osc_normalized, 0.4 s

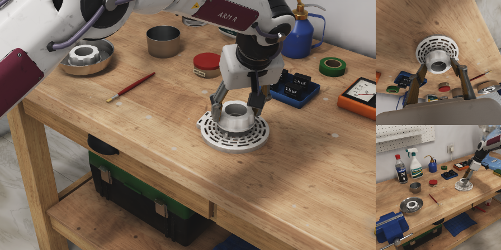R 737 -34 60, 25 32 -92, -79 61 0, 73. Camera -15 -525 685, 62 51 -60, 63 -78 0

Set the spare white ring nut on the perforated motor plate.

[0.001, 0.000, -0.022, 0.000, 0.000, 0.000, 0.13]
